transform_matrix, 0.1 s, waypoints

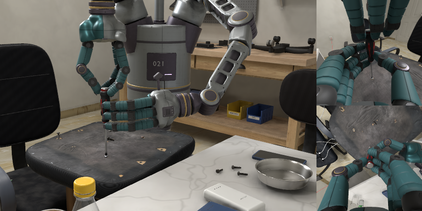R 820 -253 209, 0 0 -100, -16 99 0, 18, tips 0 -21 231, 37 7 232, 0 25 234, -37 19 235. L 837 -233 117, 17 -98 -8, -98 -16 -7, 17, tips 0 28 231, 37 -24 234, 0 -17 234, -37 -8 234. Camera 2074 -178 461, -97 8 -25, 8 100 1
right matrix: -0.987 -0.163 0.001 0.820 -0.163 0.987 -0.001 -0.253 0.000 -0.001 -1.000 0.209; gripper: 0.018; thumb: 0.000 -0.021 0.231; index: 0.037 0.007 0.232; middle: 0.000 0.025 0.234; ring: -0.037 0.019 0.235
left matrix: -0.055 -0.984 0.167 0.837 -0.086 -0.162 -0.983 -0.233 0.995 -0.068 -0.075 0.117; gripper: 0.017; thumb: 0.000 0.028 0.231; index: 0.037 -0.024 0.234; middle: 0.000 -0.017 0.234; ring: -0.037 -0.008 0.234

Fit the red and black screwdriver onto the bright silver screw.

right matrix: -0.977 -0.211 -0.001 0.819 -0.211 0.977 0.000 -0.254 0.001 0.000 -1.000 0.206; gripper: 0.004; thumb: 0.000 -0.010 0.227; middle: 0.000 0.020 0.233; ring: -0.037 0.012 0.232
left matrix: -0.069 -0.983 0.169 0.837 -0.083 -0.163 -0.983 -0.233 0.994 -0.082 -0.071 0.117; gripper: 0.002; thumb: 0.000 0.015 0.226; index: 0.037 -0.017 0.232; middle: 0.000 -0.010 0.231; ring: -0.037 -0.002 0.231
